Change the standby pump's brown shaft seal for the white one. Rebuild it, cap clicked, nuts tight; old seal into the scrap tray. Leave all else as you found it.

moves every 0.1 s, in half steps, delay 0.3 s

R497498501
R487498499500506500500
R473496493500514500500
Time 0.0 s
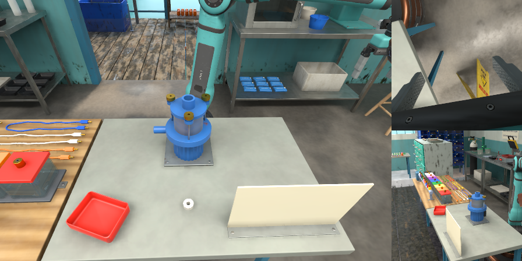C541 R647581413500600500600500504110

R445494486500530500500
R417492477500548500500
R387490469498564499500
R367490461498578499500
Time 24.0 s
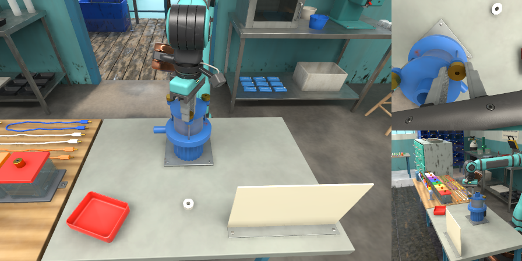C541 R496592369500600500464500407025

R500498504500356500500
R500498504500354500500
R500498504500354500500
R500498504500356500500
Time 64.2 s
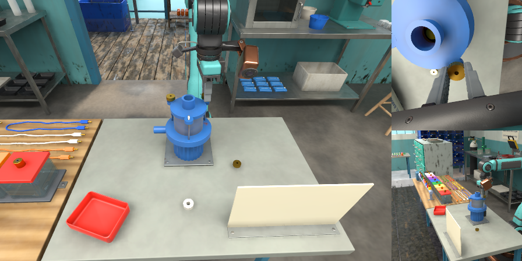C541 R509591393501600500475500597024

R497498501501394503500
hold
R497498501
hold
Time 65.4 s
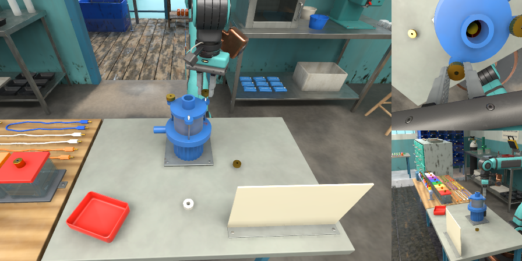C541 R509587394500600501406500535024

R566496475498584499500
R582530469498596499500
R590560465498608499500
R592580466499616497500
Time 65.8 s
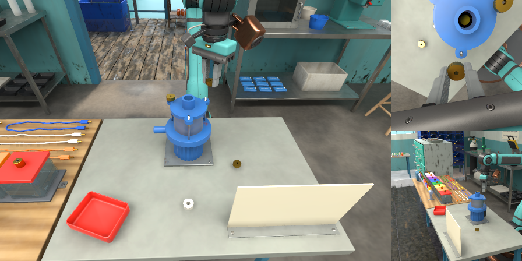C541 R513578392500600501425499566024

R588594469499622497500
R583606471499626497500
R573616474498628499500
R565626479498632499500
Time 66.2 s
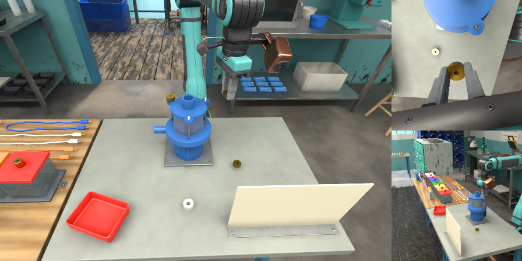C541 R527587386499600501474499597024

R553634483498634499500
R537642489498638499500
R522646494498638499500
R512640498498632499500
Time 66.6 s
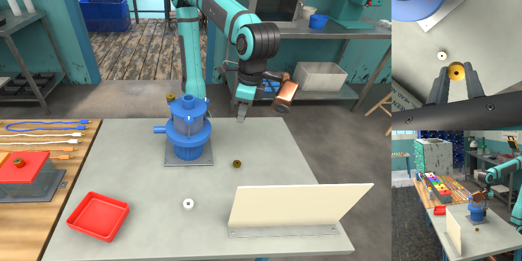C541 R538605382500600501543500590024

R504626502498616499500
R501600503500588500500
R498574504500560500500
R499552502499534502500
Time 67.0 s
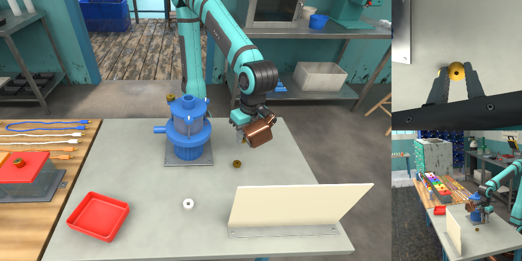C541 R542628380500600500593500538024

R499536502
R499520502
hold
R499502502
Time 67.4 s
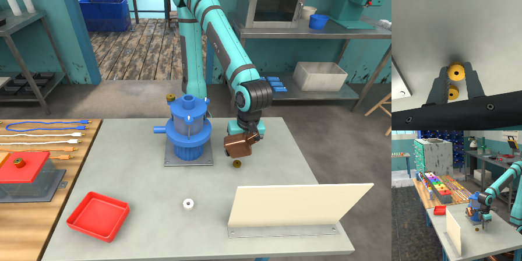C541 R542641381500600500600500505024

hold
hold
R499498502500498500515
hold
hold
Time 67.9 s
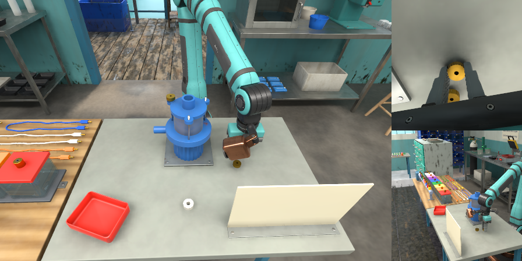C541 R542643381500600500600500504024

R499496502
R501480503
R502460501501506498500
R500424500501534498500
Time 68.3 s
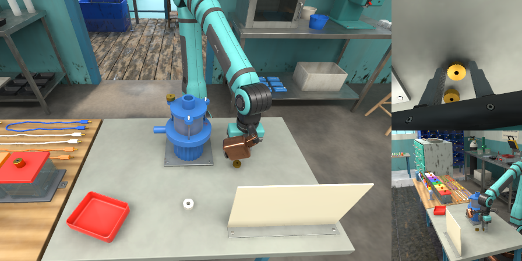C541 R542643381500600500600500505039

R500394500500566500500
R499364502500598500500
R499348502500618500500
R497336503500628500500
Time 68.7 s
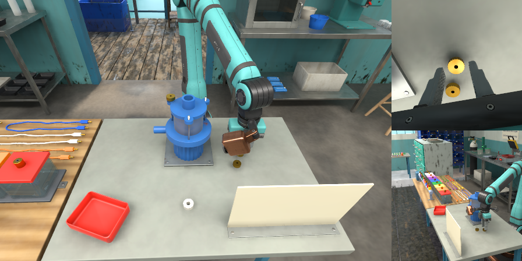C541 R542636381500600500600500496039

R490334503500634500500
R474336506502634501500
R452344511502634501500
R421358518502634501500
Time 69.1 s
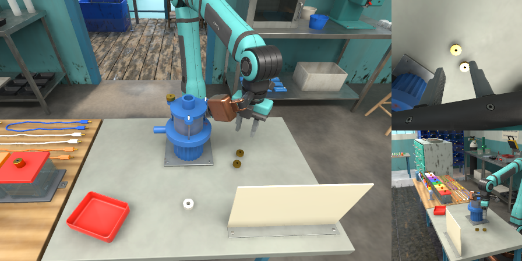C541 R542613381501600500579499438039

R396376522502636501500
R375400526500636500500
R360420529500634500500
R353444531501630503500
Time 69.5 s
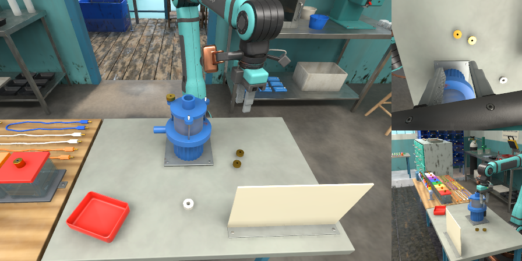C541 R534589382500600500517500401039

R353464531501624503500
R356484530501620503500
R359502528501616503500
R366522527502612501500
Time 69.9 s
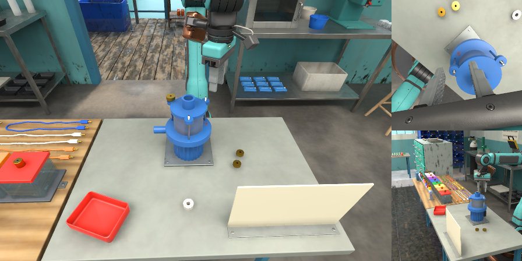C541 R513576386501600500447500415039

R382542523502606501500
R410560519501594503500
R441574512501578503500
R468576509501558503500
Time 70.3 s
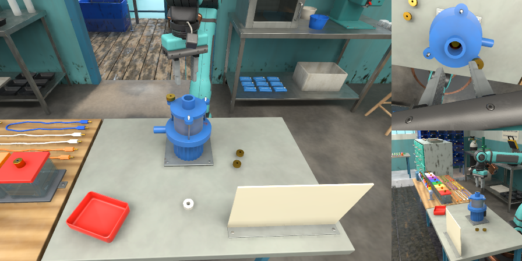C541 R491577390501600500407501463039

R485566505
R495550502
hold
hold
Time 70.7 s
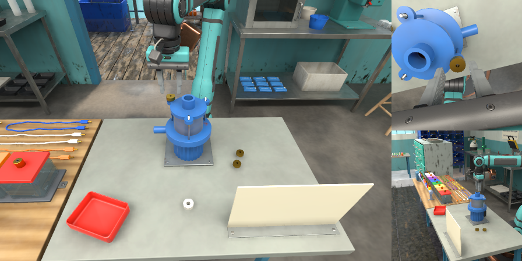C541 R482588392500600500400500504039

hold
hold
R499500502498500499476
hold
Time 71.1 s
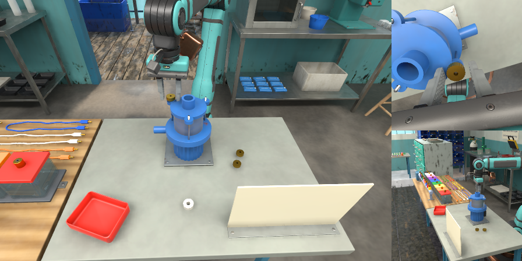C541 R481592392500600501400500508039

hold
hold
R497498501500496500500
R497498501500458500500
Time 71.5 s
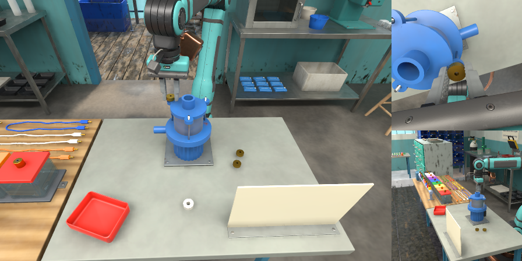C541 R482593392500600500400500508026

R499498502500414500500
R499498502500374500500
R499498502500356500500
R499498502500350500500
R499498502500348500500
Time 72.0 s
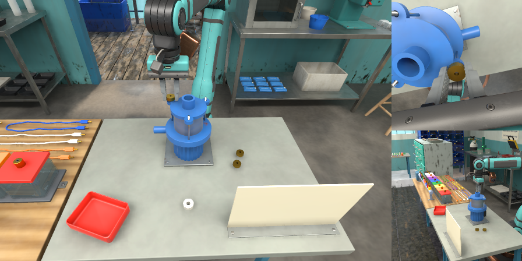C541 R482593392500600500400500491026

R499498502500348500500
R499498502500348500500
R499498502500348500500
R499498502500348500500
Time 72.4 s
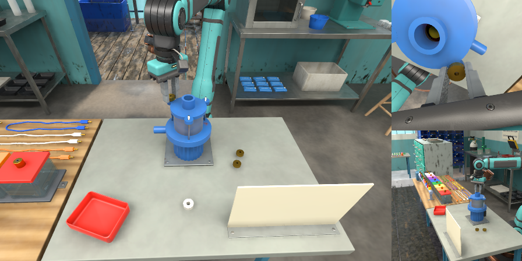C541 R482592392500600500437500423026

R499498502500348500500
R498498504500348500500
R498498504500348500500
R498498504500348500500
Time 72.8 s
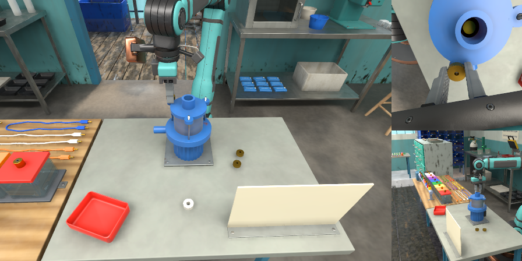C541 R482592392500600500515500401026

R498498504500348500500
R498498504500348500500
R498498504500348500500
R498498504500348500500
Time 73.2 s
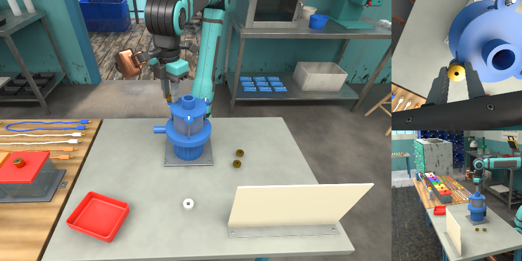C541 R482592392500600500583500444026

R498498504500348500500
R498498504500348500500
R498498504500348500500
R498498504500348500500
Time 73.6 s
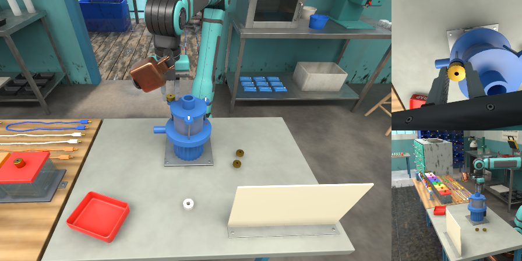C541 R482592392500600500597500524026

R498498504500348500500
R498498504502348501500
R497498503502348501500
R497498503500348500500
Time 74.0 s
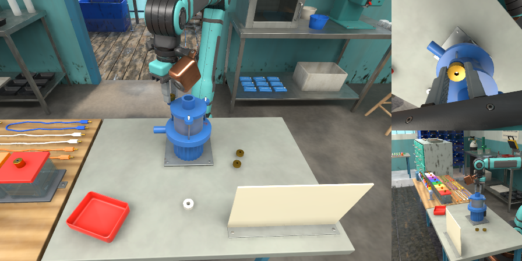C541 R482592392500600500548500588026

R497498503500348500500
R497498503502352501500
R497498503502388501500
R497498503500440500510
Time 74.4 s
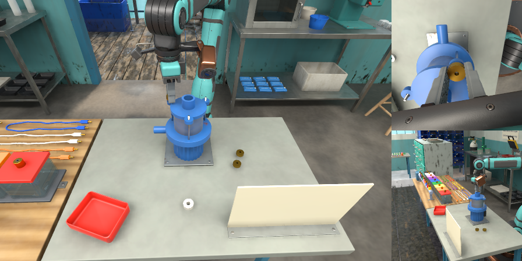C541 R482592392500600500467500594026

R497498503500512500500
R499498502500574500500
R500498500502616501500
R500500500502636501500
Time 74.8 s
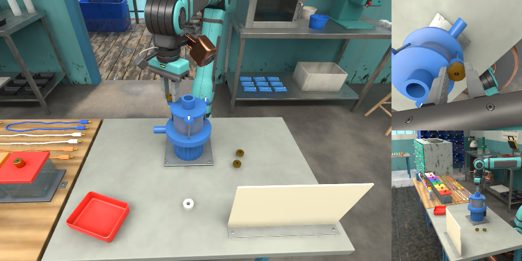C541 R482592392500600500416500554029

R499500502500642500500
R499498502500644500500
R501498503500644500500
R501498503500644500500
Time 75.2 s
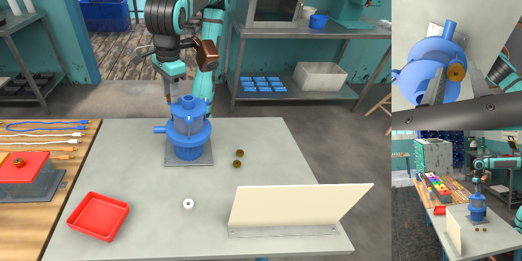C541 R482592392500600500443500582036

R499498502499642502500
R499498502499642502500
R499498502499642502500
R499498502497644501500
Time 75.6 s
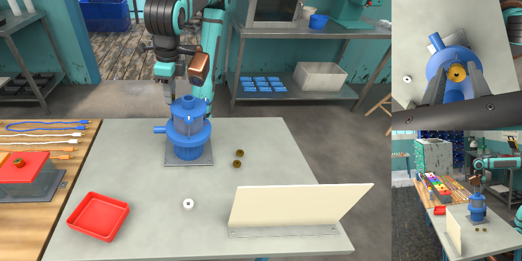C541 R482592392500600501527499596036

R501498503499644502500
R502498501499644502500
R502500501500644500500
R500500500500644500500
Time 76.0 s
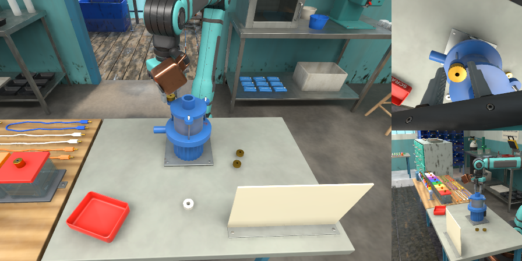C541 R481592392500600501587500549036

R499498502500644500500
R499498502500642500500
R499498502499642502500
R499498502499642502500
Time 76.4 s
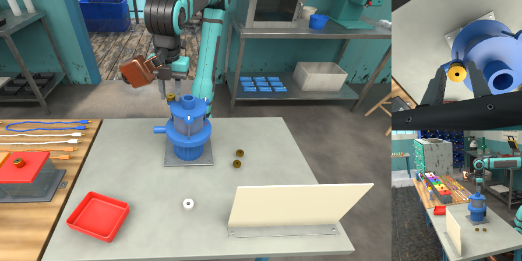C541 R482592392500600500596500473036

R500498500500644500500
R500498500500644500500
R500500500500644500500
R499500502502638501500
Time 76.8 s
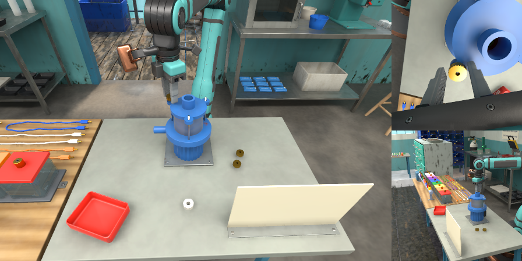C541 R482592392500600500558500418036

R499500502500604500500
R499498502501556498479
R500498500501484498500
R501498503501420498500
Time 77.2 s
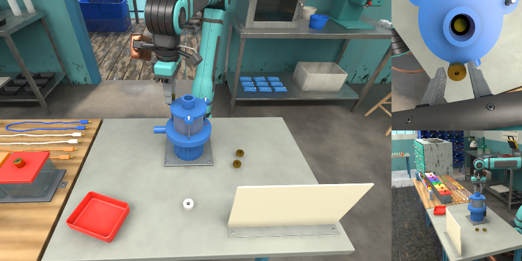C541 R482592392500600499474499404036

R501498503500376500500
R501498503500356500500
R501498503500350500500
R501498503500348500500
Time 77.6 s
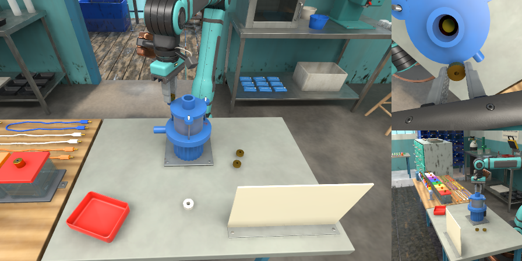C541 R481592392500600500464500407026

R500498504500348500500
R500498504500348500500
R500498504500348500500
R500498504500346500500
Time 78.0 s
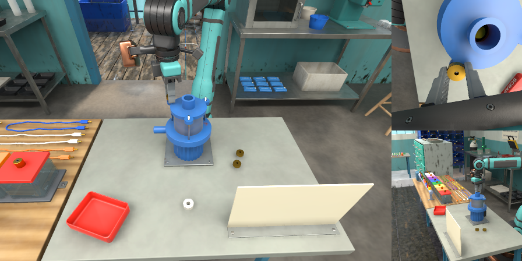C541 R481592392500600500541500409026

R500498504500346500500
R500498506500346500500
R498498506500348500500
R498498506500348500500
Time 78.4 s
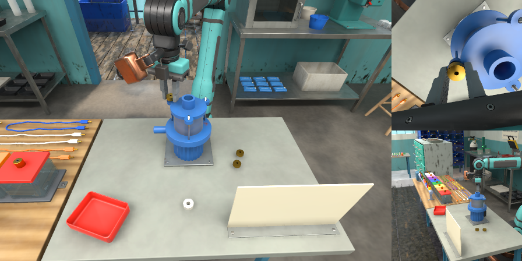C541 R482592392500600500595500469026

R498498506500348500500
R498498506500346500500
R498498506500346500500
R496498505500346500500
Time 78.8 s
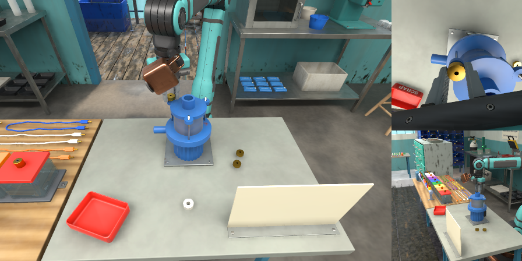C541 R482592392500600500587500549026

R496498505500348500500
R497498503500348500500
R497498503500348500500
R497498503500352500500
